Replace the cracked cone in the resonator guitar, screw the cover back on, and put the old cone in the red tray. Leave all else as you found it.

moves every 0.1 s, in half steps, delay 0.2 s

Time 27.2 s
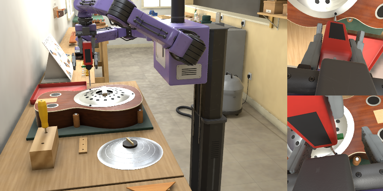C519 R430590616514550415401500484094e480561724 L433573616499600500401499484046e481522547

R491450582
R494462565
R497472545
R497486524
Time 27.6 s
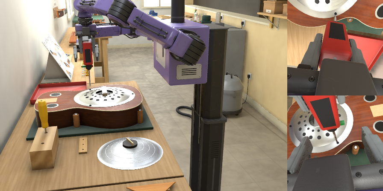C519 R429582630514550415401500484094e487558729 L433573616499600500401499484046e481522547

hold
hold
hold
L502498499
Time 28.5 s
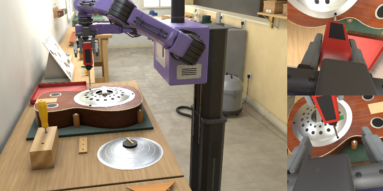C519 R428579635514550415401500484094e490557730 L433573616499600500401499484046e481522547

L502516499
L502516499
L502516499
L500518500
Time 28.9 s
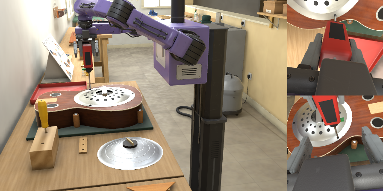C519 R428579635514550415401500484094e489557730 L433577616499600500401499483046e480523546

R498500501 L500516500
hold
hold
hold
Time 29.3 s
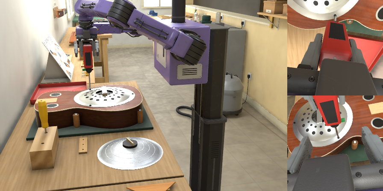C519 R429579635514550415401500484094e490557730 L433576615498600500401498483046e480523545

hold
L498514501
hold
L498514501
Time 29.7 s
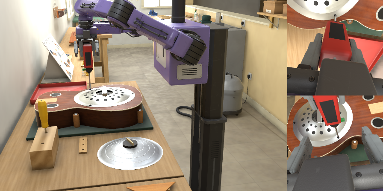C519 R429579635514550415401500484094e490557730 L433576616498600500401498483046e480523545

hold
hold
L499514498
L500512500
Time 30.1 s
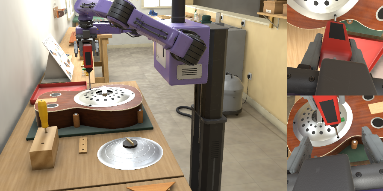C519 R429579635514550415401500484094e490557730 L433576616498600500401498483046e480523546

hold
L498514501
hold
hold
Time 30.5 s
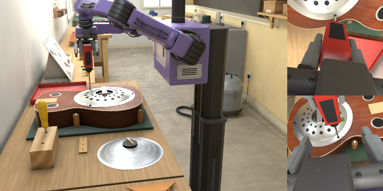C519 R429579635514550415401500484094e490557730 L433576616498600500401498483046e480523545

hold
L498514501
hold
hold
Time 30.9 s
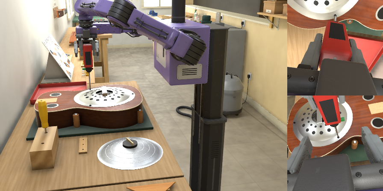C519 R429579635514550415401500484094e490557730 L433576616498600500401498483046e480523546

hold
hold
L499514498
hold
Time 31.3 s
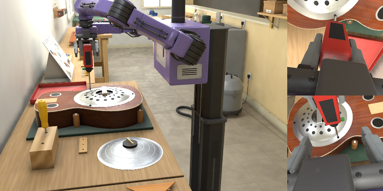C519 R429579635514550415401500484094e490557730 L433576616499600500401499483046e480523546

hold
L498514501
hold
hold
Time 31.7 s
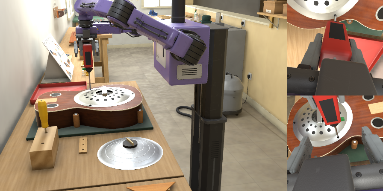C519 R429579635514550415401500484094e490557730 L433576615498600500401499483046e480523545

hold
hold
hold
hold
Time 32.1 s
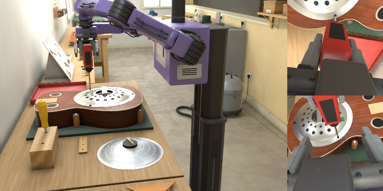C519 R429579635514550415401500484094e490557730 L433576616499600500401499483046e480523546

L500502500
L500488500
L504464498
L511440494
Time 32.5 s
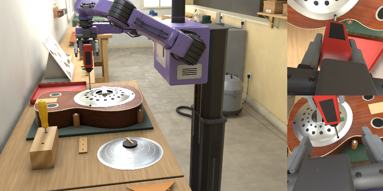C519 R429579635514550415401500484094e490558730 L433576616499600500401499483046e480523546

L535434488
L560448477
L589470466
L611486457
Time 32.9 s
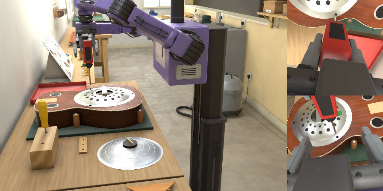C519 R428579636514550415401500484094e490557730 L436568615499600500401499483046e483518544

L623496450
L634498449
L636498448
L637498450
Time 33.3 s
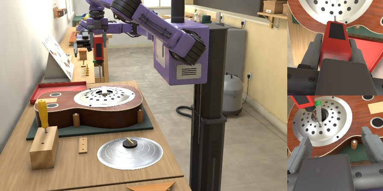C519 R428579635514550415401500484094e490557730 L452566608498600500401499484046e487515529

L632500450
L624504452
L601518460
L575532471
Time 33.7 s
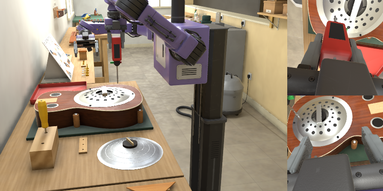C519 R428579636514550415401500484094e490557730 L471565601498600500401499484046e491514519

L545540483
L521538493
L508526498
hold
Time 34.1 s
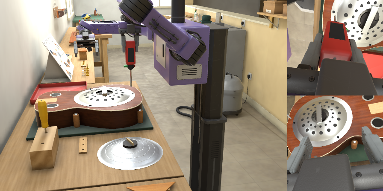C519 R428579635514550415401500484094e490557730 L485569596499600500401499484046e494515512

L502504499
hold
hold
hold
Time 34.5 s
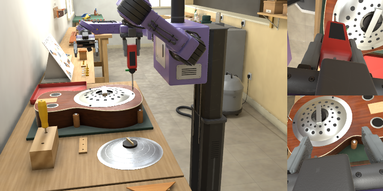C519 R428579635514550415401500484094e490557730 L486573596499600500401499484046e493517512

L500500500
L500506500
L501512497
L501516497
L501516497
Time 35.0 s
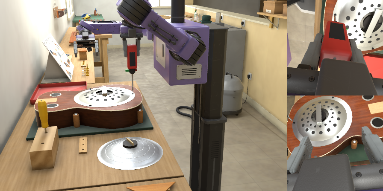C519 R428579635514550415401500484094e490557730 L486574596499600500401499483046e493517512

L500516500
L500514500
L502516499
hold
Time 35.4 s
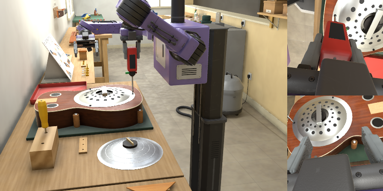C519 R428579635514550415401500484094e490557730 L486576595499600501401499484046e492518511

hold
L499514498
hold
hold
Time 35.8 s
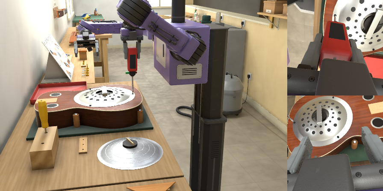C519 R429579636514550415401500484094e490557730 L486576595498600500401498483046e492518512

hold
hold
L499514498
L499512498
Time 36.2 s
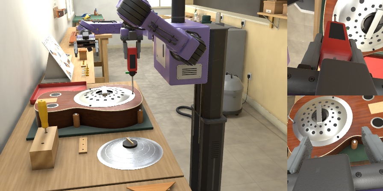C519 R429579636514550415401500484094e490557730 L486576596498600500401499484046e492518512

hold
L499510498
hold
hold
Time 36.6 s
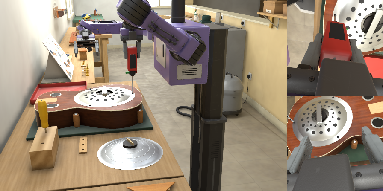C519 R429579636514550415401500484094e490557730 L486576596499600500401499484046e492518512

hold
hold
hold
hold
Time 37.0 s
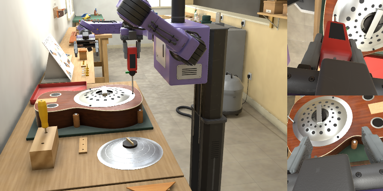C519 R429579636514550415401500484094e490557730 L486576596499600500401499484046e493518512

L499512498
L499510498
hold
hold
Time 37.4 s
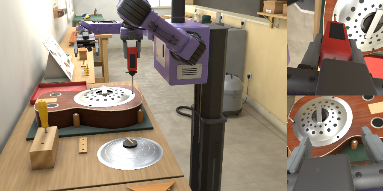C519 R429579636514550415401500484094e490557730 L486575596499600500401499484046e493518512

hold
hold
L501512497
hold
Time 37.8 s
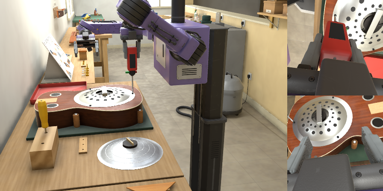C519 R429579636514550415401500484094e490557730 L486576596499600500401499484046e493518512

hold
hold
hold
hold
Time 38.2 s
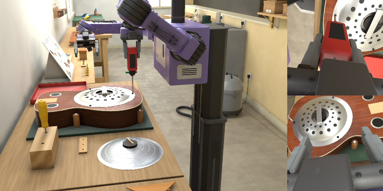C519 R429579636514550415401500484094e490557730 L486576595499600500401499484046e493518511

L500500500
L499486498
L495462496
L491438491
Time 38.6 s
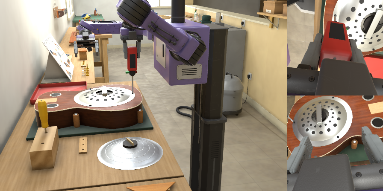C519 R428579636514550415401500484094e490558730 L486576595499600500401499484046e493518512

L474438477
R503500496 L454452461
R503500489 L427474439
R504500473 L405486424
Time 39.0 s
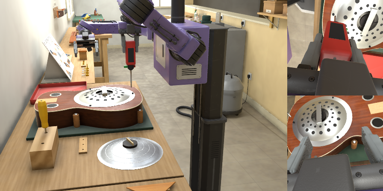C519 R428579636514550415401500484094e490557730 L484568593499600500401499484046e495515511

R509498448 L395496413
R513496423e467506481 L391498411e517510473
R521496398e454506473 L393498410e515516469
R525496380e444506462 L391498411e510514476
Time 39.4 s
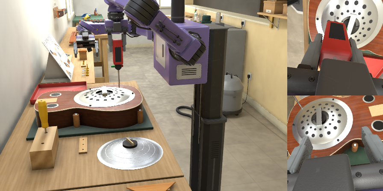C519 R429579631514550415401500483094e488557729 L469566582500600500401500484046e499517504

R525496369e435502455 L395500413
R525494364 L400504418
R527494363 L419518432
R528494365 L440532451
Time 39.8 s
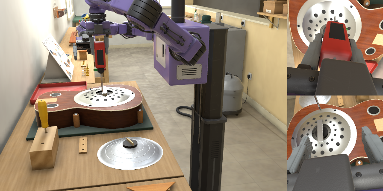C519 R433578612514550415401500483094e480558724 L452565568500600500401500483046e501519500

R526494375 L464540471
R523494390e444488433 L484538486
R517494416e459494449 L495524496
R513496443 L500512500
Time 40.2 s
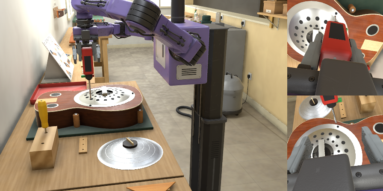C519 R437577590515550415401500483094e468556713 L442571560499600500401499483046e500522499

R506498469
hold
hold
hold
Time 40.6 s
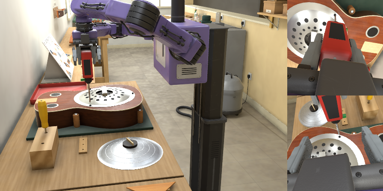C519 R439577581514550415401500484094e463555706 L442573559499600500401499483046e499523498

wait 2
L503504501
L503510501
L503516501
L502516499
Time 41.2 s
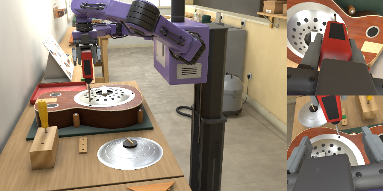C519 R439577581514550415401500484094e463555705 L442573559499600500401499484046e499523498

L502516499
L500516500
L501516502
L500518500
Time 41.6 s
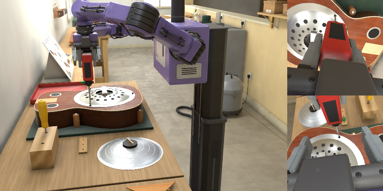C519 R439577581514550415401500484094e463555705 L442576559499600500401499483046e499524497

hold
L499516498
L498516496501500497500
hold
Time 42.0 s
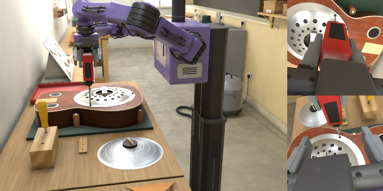C519 R439576581514550415401500484094e463555705 L443576560498600500401498484046e499524497

L499516498
L499516498
hold
hold
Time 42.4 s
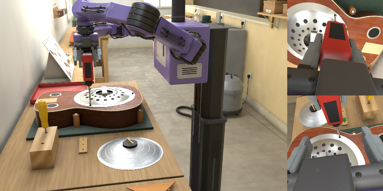C519 R439577581514550415401500484094e463555705 L443576560498600500401498483046e499524497

hold
L499516498
L499516498
L499514498
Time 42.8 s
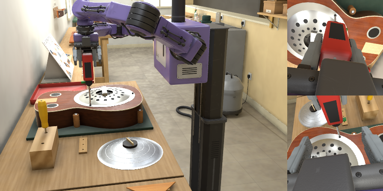C519 R439577581514550415401500484094e463555705 L443576560498600500401498483046e499524497

hold
hold
L499514498
L499514498
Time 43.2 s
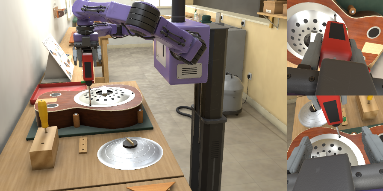C519 R439577581514550415401500484094e463555705 L443576560498600500401498483046e499524497

hold
L499514498
hold
L499514498
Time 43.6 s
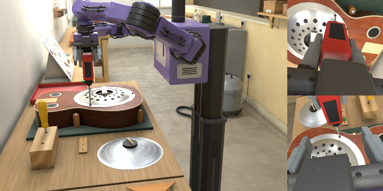C519 R439577581514550415401500484094e463555705 L443576560498600500401498483046e499524497

hold
hold
hold
hold
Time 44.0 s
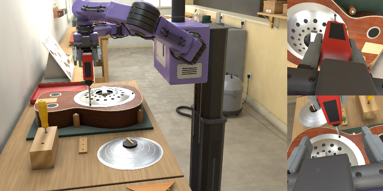C519 R439577581514550415401500484094e463555705 L443576559498600500401498483046e499524497

hold
hold
hold
hold
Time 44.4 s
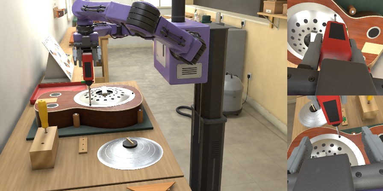C519 R439577581514550415401500484094e463555705 L443576559498600500401498483046e499524497

hold
hold
hold
R498502496 L499512498
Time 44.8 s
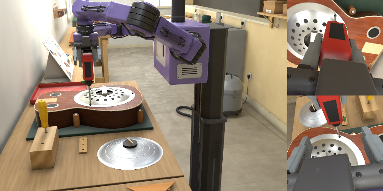C519 R439577581514550415401500484094e463555705 L443576559498600500401498483046e499524497

R502506490 L499504498
R504514478 L499494498
R508526455 L499484498
R513540434 L499476498
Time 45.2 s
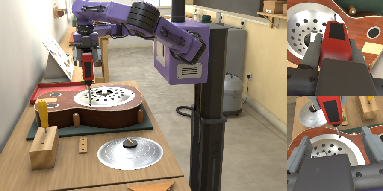C519 R439577580514550415401500484094e462555705 L442576559499600500401499484046e499524497

R519550413 L500476500
R524558404
R522552409
R520544426e476508438
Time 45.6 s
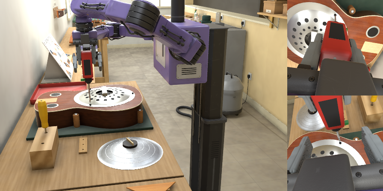C519 R441583570515550415401500483094e459556699 L442573559500600500401500483046e500523498

R523530454e487506462
R527516479
R529506496
R529500503
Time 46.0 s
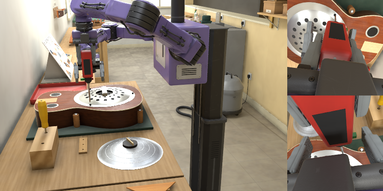C519 R444590558514550415401500483094e454557688 L442573559499600500401500484046e500523498

L503498501
hold
R492498502
R479494507
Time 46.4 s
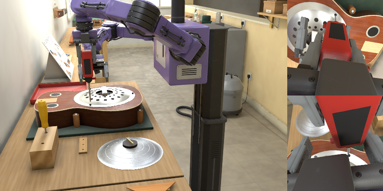C519 R448590558514550415401500484094e454555688 L442572559500600500401500484046e500523498

R472484524
R471472547 L501496502
R473456578 L500486500
R469446600e537498582 L498474496
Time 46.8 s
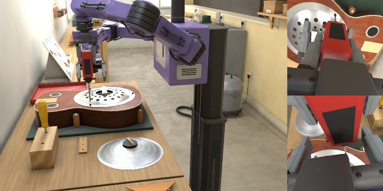C519 R445589560514550415401500484094e454556688 L442573559499600500401499484046e500523498

R461448614508500502500e540490580 L491462480
R453458616518500504500e536482564 L485458458
R441474611532500505500 L470466426
R431490605541500505500 L458480395
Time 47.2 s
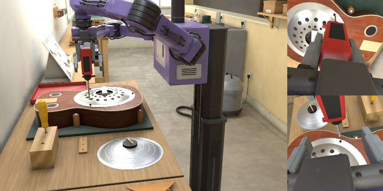C519 R440581576513551415401500484094e459555700 L441569558499600500401499484046e500522498

R425500601548500506500 L447492374
R422506600551500507500 L444498365
R420508601552500509500e500456487 L444500365
R418508602552500509500e496460480 L444498365
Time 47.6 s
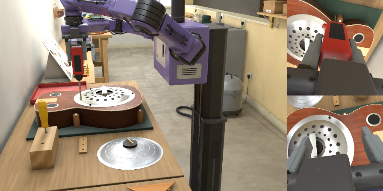C519 R429580592512569428401500484094e463549705 L435566542500600501401500483046e504521495

R418508602552500509500e493464474 L444498365
R418506602552500509500e489464467 L443498363
R418506602552500509500e487468464 L442500361
R419506604552500509500 L443500363
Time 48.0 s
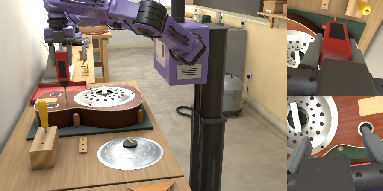C519 R416581609508586450401500484094e463543703 L426566520500600501401500483046e505523493

R421510608552500509500 L446508373
R426514607552500509500 L451520386
R429522610550500509500 L463542413
R436532613546500510500e490500481 L475562441
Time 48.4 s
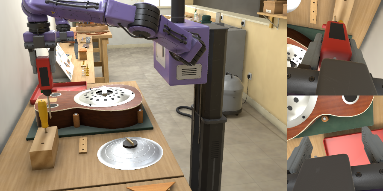C519 R403582625505597476401501484094e461538698 L417566498500600501401500483046e501525496

R442546617533500507500 L487566471
R450560619 L494554489
R460576621 L500530500
R468584619 L502512504
